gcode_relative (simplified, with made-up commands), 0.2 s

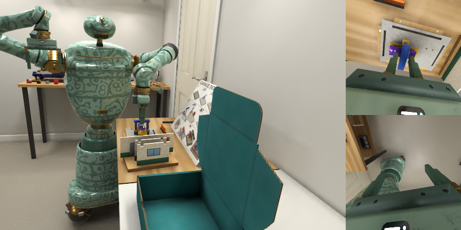R 340 -268 296, 0 0 -100, 0 -100 0, 110. L 575 120 89, -1 0 -100, 98 -17 -1, 29. Base. Camera 1501 -170 410, -86 42 -29, 42 91 6

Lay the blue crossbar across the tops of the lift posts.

T2 G91 G1 X0.0 Y0.0 Z0.0 A0.0 B0.0 C0.0 S31.4
